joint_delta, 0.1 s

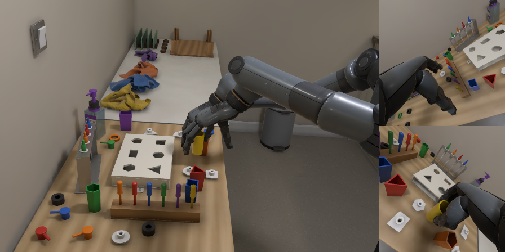R joints 19 45 -20 106 31 -73 33, 615 -291 117, -1 -1 -100, 100 -1 -1, 32, tips 17 20 123, 26 69 125, 6 69 124, -13 41 59. L joints 90 42 -74 82 -115 73 -117, 631 -15 256, 0 0 -100, -100 0 0, 96, tips 17 13 122, 29 -106 123, 6 -107 125, -18 -107 121. Torso joints 653. Base. Camera 793 831 764, -11 -88 -47, -99 10 6

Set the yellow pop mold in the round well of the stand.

R592476477392517513470485t501515497i499493498m500494498r500501497 L500500500501500500500500 B500500500
